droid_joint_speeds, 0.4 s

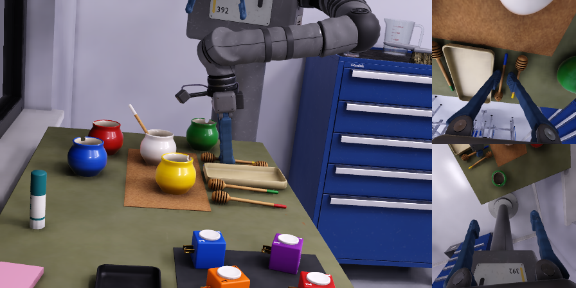R joints 102 19 -71 123 -112 127 -125, 306 -16 333, -1 0 -100, 16 -99 0, 124. L joints 78 22 -95 85 -136 109 -39, 536 108 26, -6 16 -98, -93 -36 0, 15. Camera 1899 410 452, -93 -23 -27, -26 96 11

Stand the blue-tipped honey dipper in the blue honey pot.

[0.00, 0.00, 0.00, 0.00, 0.00, 0.00, 0.00, 0.00, -0.04, -0.01, -0.01, -0.03, -0.01, -0.04, 0.01, 0.88]
